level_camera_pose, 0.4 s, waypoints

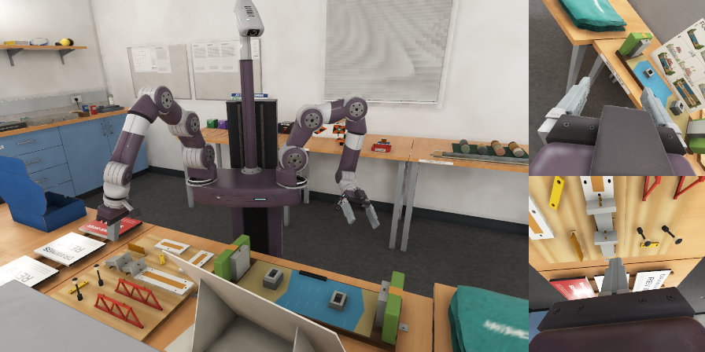R -499 513 882, -28 96 6, -32 -3 -95, 0. L 328 543 983, 9 41 -91, -90 -36 -25, 94. Base. Camera 651, -1 35 94, 100 3 0
R375628471472596506468497405000 L582636496509541409410464475094 B500500500

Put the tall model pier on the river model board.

R378628474476596512451499413000 B500501500
